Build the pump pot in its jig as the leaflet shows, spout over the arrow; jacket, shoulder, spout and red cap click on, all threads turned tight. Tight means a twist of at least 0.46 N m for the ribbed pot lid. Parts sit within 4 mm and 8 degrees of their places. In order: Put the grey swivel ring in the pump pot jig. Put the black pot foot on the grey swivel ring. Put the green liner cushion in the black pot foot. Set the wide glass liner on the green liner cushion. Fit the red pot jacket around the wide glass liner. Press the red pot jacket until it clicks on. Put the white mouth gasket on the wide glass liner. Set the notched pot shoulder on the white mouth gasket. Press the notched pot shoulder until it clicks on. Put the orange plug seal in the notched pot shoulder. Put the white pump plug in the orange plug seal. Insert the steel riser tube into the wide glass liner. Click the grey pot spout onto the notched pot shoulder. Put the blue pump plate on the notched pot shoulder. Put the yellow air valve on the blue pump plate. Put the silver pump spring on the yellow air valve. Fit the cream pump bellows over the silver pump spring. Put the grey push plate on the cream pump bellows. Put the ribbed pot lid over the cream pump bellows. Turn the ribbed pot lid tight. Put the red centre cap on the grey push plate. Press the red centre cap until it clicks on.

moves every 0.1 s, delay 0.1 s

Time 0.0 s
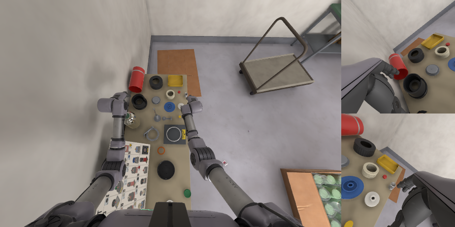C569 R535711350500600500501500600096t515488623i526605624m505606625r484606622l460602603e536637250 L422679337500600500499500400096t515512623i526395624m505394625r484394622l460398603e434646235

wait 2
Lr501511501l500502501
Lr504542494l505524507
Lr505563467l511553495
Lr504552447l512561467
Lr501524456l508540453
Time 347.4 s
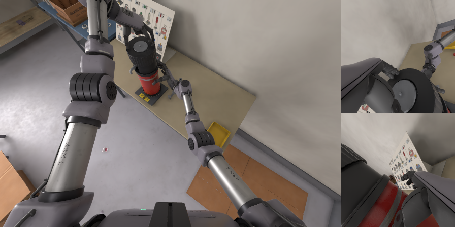C569 R473646373401501513513500599096t515468611i528626611m505626612r482626608l456620588e531626264 L462597374503600501403503478096t515511623i526395625m505394625r489460566l473462560e445571294

Lm500504501
hold
hold
hold
hold
hold
hold
hold
hold
hold
hold
Lm500504502
hold
hold
hold
Lm500505501
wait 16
L500509499499499500500
L500507499t499497500
L500501500t499497500
L501495500500498500500
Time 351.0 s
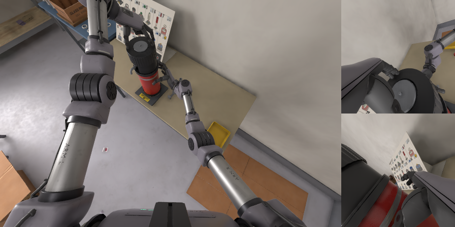C569 R473646373401501513513500599096t515468611i528626611m505626612r482626608l456620588e531626264 L462597374503600501403503477096t515511623i526395625m505394625r489460566l473462560e445571295

L501494500501488500500
L500496500501477500500t500503501m500498500
L500500499500471499500t501504500m500496499
L500501500500465499500
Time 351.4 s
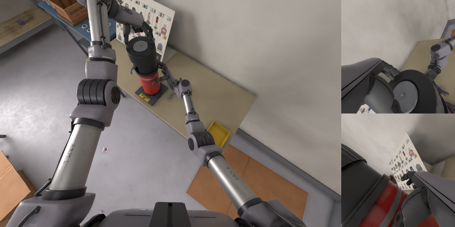C569 R473646373401501513513500599096t515468611i528626611m505626612r482626608l456620588e531626264 L462595374502600502408503461096t514508623i526395625m505398626r489460566l473462560e446579294

L501501500500459500500
L501501500500454500500t500501500
L501500500500452500500
L500500500500451500500
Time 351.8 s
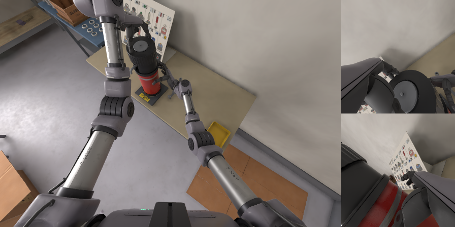C569 R473646373401501513513500599096t515468611i528626611m505626612r482626608l456620588e531626264 L462595374502600503446504416096t515512623i526395625m505394626r489460566l473462560e454595289

L501500500500450501500
L501501500499451501500
L501500500500452501500
L501499501500452501500
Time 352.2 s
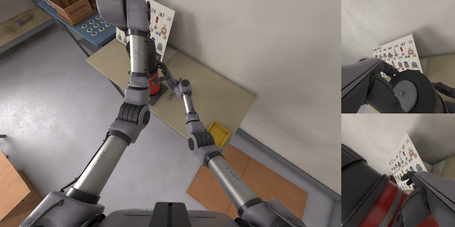C569 R473646373401501513513500599096t515468611i528626611m505626612r482626608l456620588e531626264 L462596374500600503515503401096t515512623i526395625m505394626r489460566l473462560e468597285

L501500501500452501500
L501500501500454501500
L501500501500458501500
L500501501500464500500
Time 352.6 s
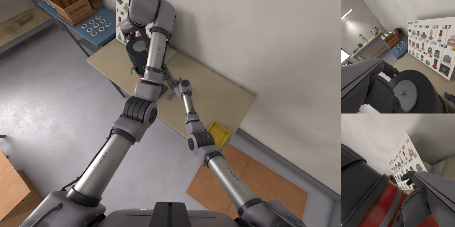C569 R473646373401501513513500599096t515468611i528626611m505626612r482626608l456620588e531626264 L462595374498600503576504435096t515512623i526395625m505394626r489460566l473462560e474588286

L500507500499479500500
L501514499498492499500
L502516498
L502516498498505498500
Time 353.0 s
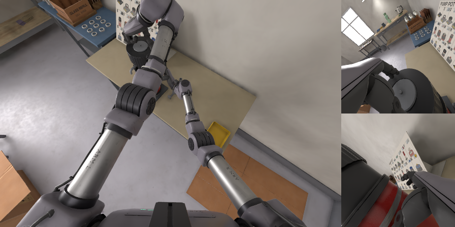C569 R473646373401501513513500599096t515468611i528626611m505626612r482626608l456620588e531626264 L462597374497600501593503464096t515513623i526395625m505394625r489460566l473462560e474576288

L502516498498520498500
L502516497498535499500
L501516497499543499500
L501515497498548498500t503499501
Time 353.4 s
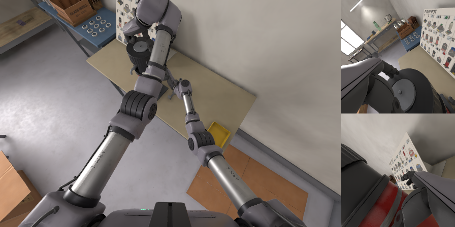C569 R473646373401501513513500599096t515468611i528626611m505626612r482626608l456620588e532626264 L463598374497600501582503442096t513513623i526395625m505393624r489460566l473462560e474586286

L500515497498550499500m500500502
L500515497499551499500t503498501
L500514497498551499500
L500514497498551499500
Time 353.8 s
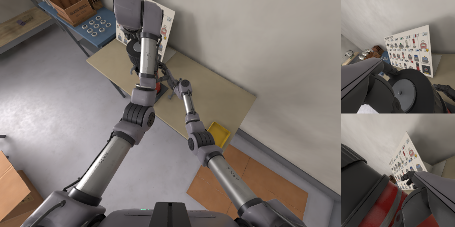C569 R473646373401501513513500599096t515468611i528626611m505626612r482626608l456620588e532626264 L462597374498600503525504403096t515514622i526395625m505395625r489460566l473462560e470598284

L499514497498550499500t501496501
L499514497497550500500m500498502
L499514497497550500500
L499514498497550500500
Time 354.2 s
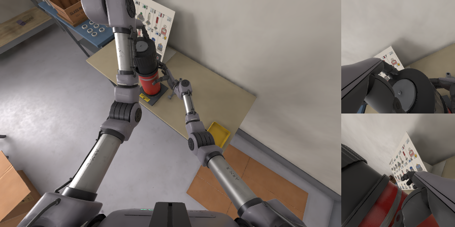C569 R473646373401501513513500599096t515468611i528626611m505626612r482626608l456620588e532626264 L462597374500600503454503411096t517513623i526395625m505394625r489460566l473462560e456597288

L499515498497545500500t499496501
L499515498497537500500t498497501
L500515498497531500500t497497501
L500515497498525500500m500500501
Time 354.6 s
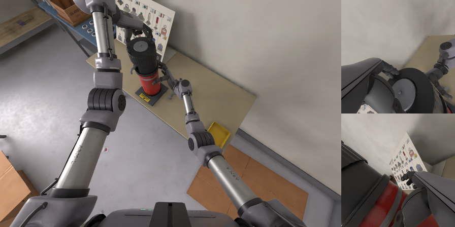C569 R473646373401501513513500599096t515468611i528626611m505626612r482626608l456620588e532626264 L462597374502600502411503455096t518512623i526395625m505393626r489460566l473462560e446583293

L500514497498514501500t496497501
hold
Lt495498500
L500514498499501501500m500501501
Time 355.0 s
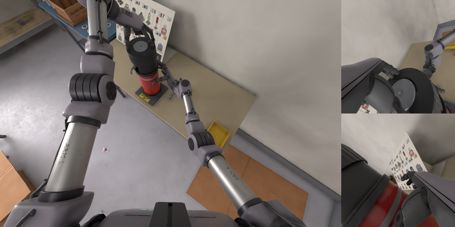C569 R473646373401501513513500599096t515468611i528626611m505626612r482626608l456620588e532626264 L462597374503600500403503476096t516511623i526395625m505392625r489460566l473462560e445571294

hold
Lm500501501
hold
L501512498m500501501
L501508499499500501500m500502501
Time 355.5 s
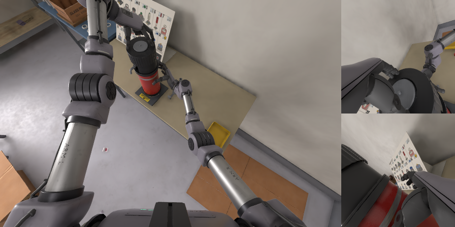C569 R473646373401501513513500599096t515468611i528626611m505626612r482626608l456620588e532626264 L462598374503600501403503477096t515511623i526395625m505393625r489460566l473462560e444571294

L501499500500500501500t497499501
L501494500501496501500
L502494501501486500500m500501500
L501497500501477500500t501502500
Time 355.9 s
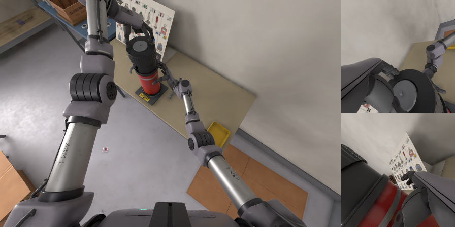C569 R473646373401501513513500599096t515468611i528626611m505626612r482626608l456620588e531626264 L462596374503600501404503471096t512510624i526395625m505395626r489460566l473462560e445571295

L500500499500474500500t502502500m500499499
L500501499500467500500t503502500
L501501500500458500500
L501501500500453500500
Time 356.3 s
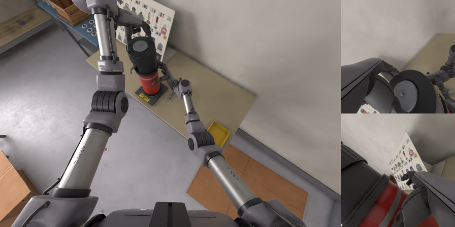C569 R473646373401501513513500599096t515468611i528626611m505626612r482626608l456620588e531626264 L462596374502600502427503432096t515512623i526395625m505394625r489460566l473462560e448588292

L501500500500452500500
L501500500501451500500
L501500500501451501500
L501501500500450501500
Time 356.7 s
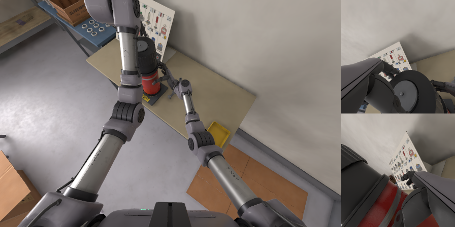C569 R473646373401501513513500599096t515468611i528626611m505626612r482626608l456620588e531626264 L462596374501600504489504401096t515512623i526395625m505394625r489460566l473462560e461598287

L501500501500451501500
L501499501500452501500
L501500501500451501500
L501500501500454501500
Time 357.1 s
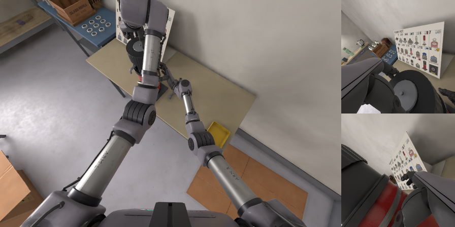C569 R473646373401501513513500599096t515468611i528626611m505626612r482626608l456620588e531626264 L462596374498600503558504418096t515512623i526395625m505394625r489460566l473462560e472594285

L501500501500458501500
L500502501500465500500
L500509500499480499500
L500514498
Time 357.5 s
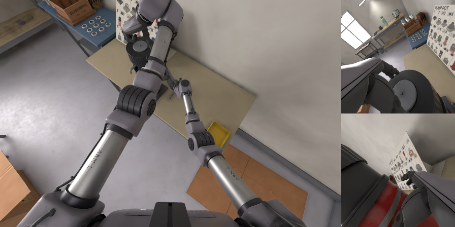C569 R473646373401501513513500599096t515468611i528626611m505626612r482626608l456620588e531626264 L462596374496600502593504462096t515512623i526395625m505394625r489460566l473462560e474578288

L501515498498500499500
L502516498498506498500
L502516498498521498500
L502516497498536499500t501499501
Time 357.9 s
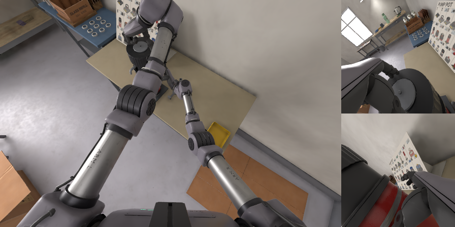C569 R473646373401501513513500599096t515468611i528626611m505626612r482626608l456620588e532626264 L462598374497600501591503459096t514513623i526395625m505393624r489460566l473462560e474578288

L501515497498544499500m500500502
L501515497498549499500t502498501
L500515497499551499500m500501502
L500514497498551499500t502497501m500500502
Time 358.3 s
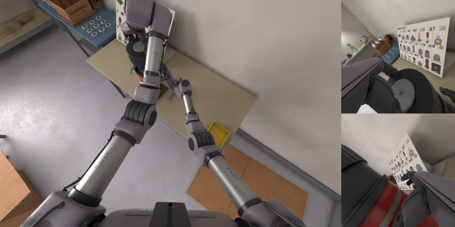C569 R473646373401501513513500599096t515468611i528626611m505626612r482626608l456620588e532626264 L462598374498600502548503413096t514514622i526395625m505394624r489460566l473462560e473594284

L499514497498550499500t502496501
L499514497498550499500m500499502
L499514497497550499500t500495502
L499514498497551499500t500494502
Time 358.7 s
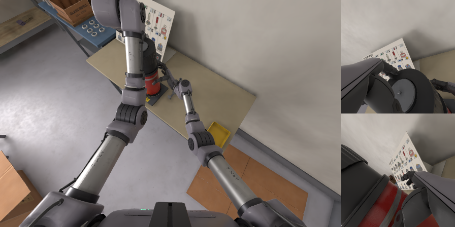C569 R473646373401501513513500599096t515468611i528626611m505626612r482626608l456620588e531626264 L462598374500600504479504402096t516515622i526395625m505394625r489460566l473462560e463599285

L499514498497551500500t499494502m500499502
L499514498497550500500
L499514498497543500500
L499515498498534500500t498495501
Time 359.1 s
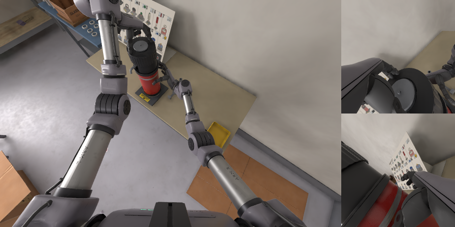C569 R473646373401501513513500599096t515468611i528626611m505626612r482626608l456620588e532626264 L462598374502600502420503440096t517512623i526395625m505393626r489460566l473462560e450591291

L499515498498531500500t497496501
L500515498498525500500m500501501
L500515497498514501500
Lt496496501
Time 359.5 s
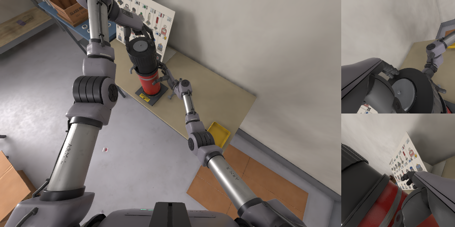C569 R473646373401501513513500599096t515468611i528626611m505626612r482626608l456620588e532626264 L461598374503600501403503475096t517512623i526395625m505392626r489460566l473462560e445574294

Lm500502501
hold
L501514498t496497501m500503501
L501512499
L501508499499500500500m500503501
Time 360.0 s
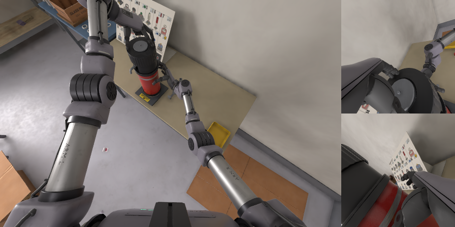C569 R473646373401501513513500599096t515468611i528626611m505626612r482626608l456620588e532626264 L462598374503600501403503476096t516512623i526395625m505392625r489460566l473462560e445571294

L501500500500500500500
L501494500501497500500m500503501
L502494501501487500500m500502501
L501497501501477500500t501501500m500499500
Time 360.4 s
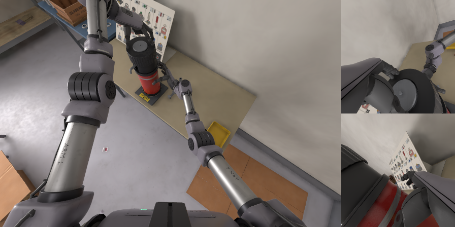C569 R473646373401501513513500599096t515468611i528626611m505626612r482626608l456620588e531626264 L462597374503600501403503474096t512510624i526395625m505395626r489460566l473462560e445571295

L501501499500473500500t503503499m500498499
L500501499500466500500
L501500500500458500500
L501500500500453500500
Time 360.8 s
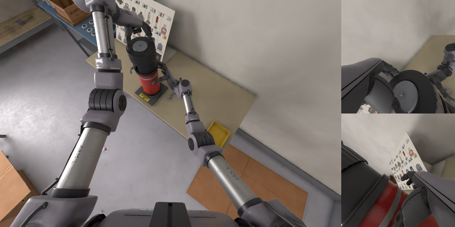C569 R473646373401501513513500599096t515468611i528626611m505626612r482626608l456620588e531626264 L462596374502600502421503438096t515511623i526395625m505394626r489460566l473462560e448588292

L501501500500452500500
L500501500500451501500
L500500500500451501500
L501500500500451501500
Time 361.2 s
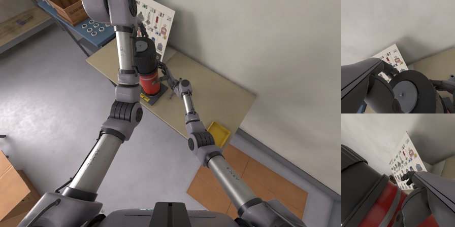C569 R473646373401501513513500599096t515468611i528626611m505626612r482626608l456620588e531626264 L462596374501600503480503402096t515512623i526395625m505394625r489460566l473462560e461598287

L501500500500451501500
L501500501500451501500
L501500501500451501500
L501499501500455501500
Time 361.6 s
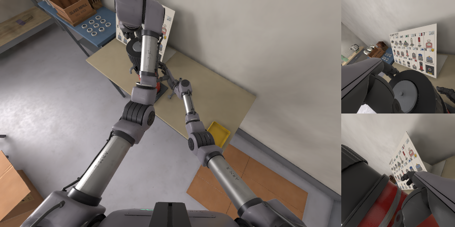C569 R473646373401501513513500599096t515468611i528626611m505626612r482626608l456620588e531626264 L462596374499600503551503414096t515512623i526395625m505394625r489460566l473462560e472594285

L501499501500457501500
L501502501500465500500
L500509499499480500500
L500515498499494499500
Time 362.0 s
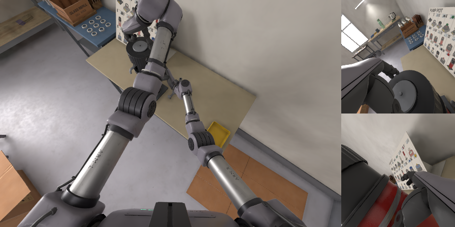C569 R473646373401501513513500599096t515468611i528626611m505626612r482626608l456620588e531626264 L462596375496600502591504458096t515512623i526395625m505394625r489460566l473462560e474578288

L502516499498500498500
L503516499498506498500
L503516498498520499500
L502516497499535499500
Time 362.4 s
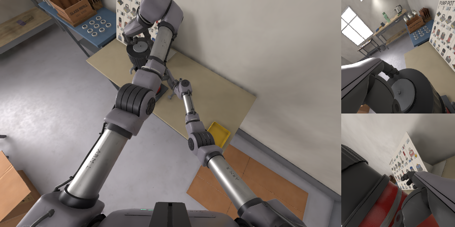C569 R473646373401501513513500599096t515468611i528626611m505626612r482626608l456620588e532626264 L462598374497600501592503462096t513513622i526395625m505393624r489460566l473462560e474578288

L501516497499543499500t503499501m500501502
L501515497499545499500
L501515497498547499500t503498501
L501515497498548499500t503498500
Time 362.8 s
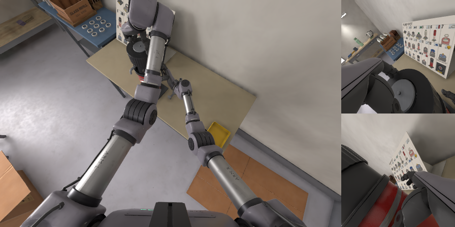C569 R473646373401501513513500599096t515468611i528626611m505626612r482626608l456620588e532626264 L462598374498600502558503419096t514513623i526395625m505394624r489460566l473462560e473594284

L500515497498547499500m500500502
L500514497498545499500
L500514497498530499500t502496501m500499502
L501514497498513500500t501495501
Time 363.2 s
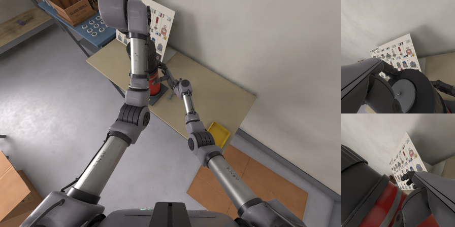C569 R473646373401501513513500599096t515468611i528626611m505626612r482626608l456620588e532626264 L462598374499600503495503400096t516514622i526395625m505394625r489460566l473462560e465599285

Lt500494502
Lm500499501
Lt499494501
hold
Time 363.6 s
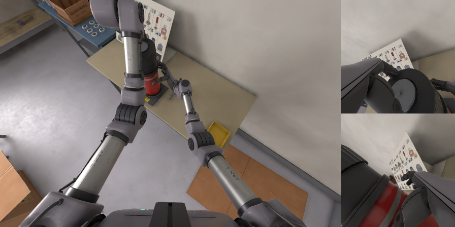C569 R473646373401501513513500599096t515468611i528626611m505626612r482626608l456620588e532626264 L462598374500600504485504401096t517513622i526395625m505394626r489460566l473462560e463600285

Lt498494501
hold
Lt498495501
Lt498495501
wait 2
Lt498495501m500500501
Lm500500501
Lm500500501
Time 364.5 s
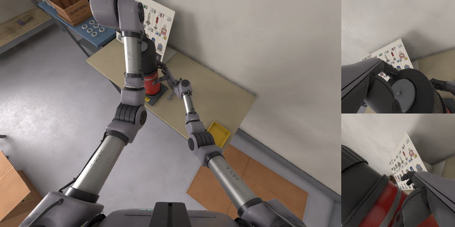C569 R473646373401501513513500599096t515468611i528626611m505626612r482626608l456620588e532626264 L462598374500600503485503401096t515513622i526395625m505393626r489460566l473462560e463600285

Lm500501500
Lm500501500
Lm500501500
Lm500500501
hold
hold
hold
hold
Lm500501501
hold
hold
hold
hold
Lm500501502
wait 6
Lt499495501
hold
hold
hold
Lm500502501
hold
hold
hold
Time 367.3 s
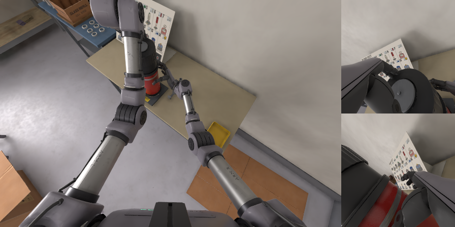C569 R473646373401501513513500599096t515468611i528626611m505626612r482626608l456620588e531626264 L462598374500600503485503401096t515513622i526395625m505393625r489460566l473462560e463600285

Lt500495501
hold
hold
hold
Lm500502501
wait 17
Lm500503502
hold
hold
Lt499495501
Rt500501501i500498502m500500501r500498501l500498502
R497501499t500502501i500498501m500501500 L500517498m500503501
R493501500t500505503i500496502m500499500r500496503l501497503 L500521497497501499500
R490501500500500501500t500501502i500497502m500497502r500498502 L500523496t499494501
R488501499t500501503i500499501m500499501r500498502 L500524496496501500500
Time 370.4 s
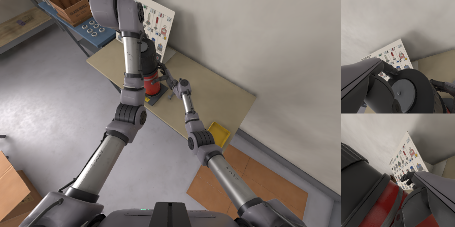C569 R471646373401500513513500599096t515471612i528622613m505626612r482623610l457617591e531626265 L462598374501600503484503401096t515514622i526395625m505394625r489460566l473462560e462600285

R490502498t500503502i500498501m500499501
R493502498t500499501i500499500m500499501
Rt500501500i500499501m500499500r500497502l501498503 L500524496497501500500
R498502498t500505502i500498501m500498500r500495503l501496504 Lm500503503
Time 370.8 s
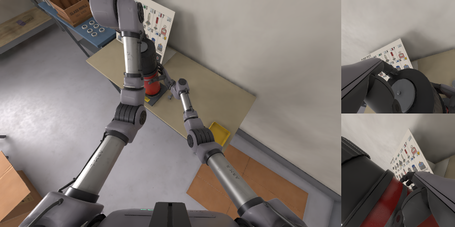C569 R467646374401500513513500599096t515471614i528621614m505624614r482622612l457617592e530623267 L462598374500600503484503401096t515514622i526395625m505393624r489460566l473462560e462600285

Rt500505502m500499500
R500501498500501500500i500498501
Rr500499501
R499501498
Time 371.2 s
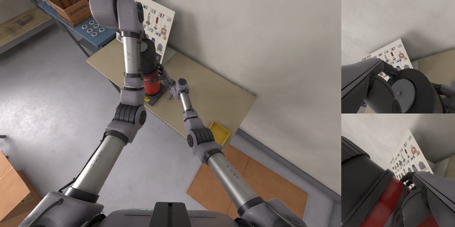C569 R467646374401500513513500599096t516471614i527619615m505623614r483618614l458612596e530622267 L462598374500600503484503401096t515513622i526395625m505393625r489460566l473462560e462600285

hold
Lt499494502
hold
Lm500504503
Lt499494501m500503503
hold
hold
hold
hold
hold
hold
Lm500504502
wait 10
Lm500504502
hold
Lm500504502
Lt500494502m500504502
hold
Lm500504502
hold
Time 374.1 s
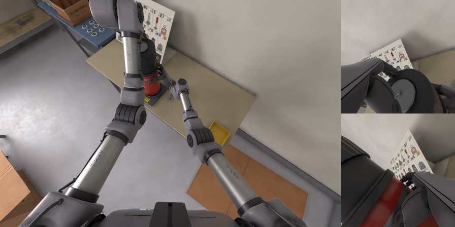C569 R467646374401500513513500599096t516471614i527618615m505623614r483617615l458612596e530623267 L462598374500600504484504401096t515514622i526395625m505394625r489460566l473462560e462600285

Lt500494501m500503501
hold
hold
Lm500504502
Lm500504503
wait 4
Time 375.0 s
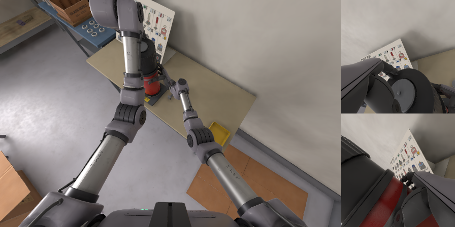C569 R467646374401500513513500599096t516472614i527618615m505623614r483617615l458612596e530623267 L462598374500600503484503401096t515513622i526395625m505393625r489460566l473462560e462600285

hold
Lm500505503
hold
hold
Lm500505503
hold
hold
hold
Lm500505503
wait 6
Lt501494501
Lm500505502
hold
Lt501494502
hold
hold
Lt500494502
hold
hold
Lt500494501
Lm500504502
